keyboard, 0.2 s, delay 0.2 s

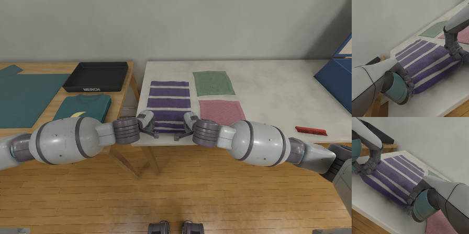R 64 601 347, -4 100 8, -7 -9 99, 3, tips 23 49 151, 30 72 153, 6 73 152. L -134 602 358, 4 100 9, -6 9 -99, 0, tips 22 -52 150, 30 -68 152, 6 -73 152. Base. Head 0 54. Camera 623, 0 81 58, 100 0 0

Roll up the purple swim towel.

R> x3 thumb 1 2 0 index 0 -2 0 middle 0 -2 0 L> d1 thumb 0 -2 -1 index 1 1 -1 middle 0 2 0
